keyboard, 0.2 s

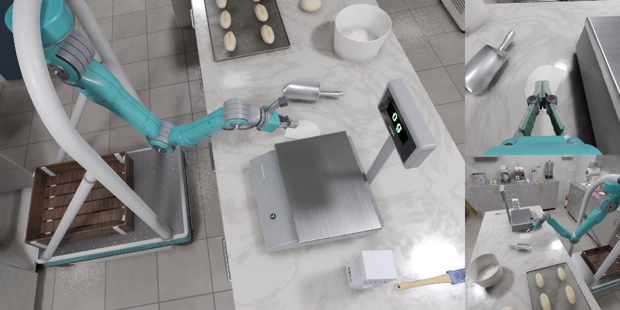R 109 969 626, 79 59 17, 21 0 -98, 0. Camera 1930, -9 88 47, 99 10 0

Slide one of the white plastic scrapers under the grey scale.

> f7 s1 e1 l1
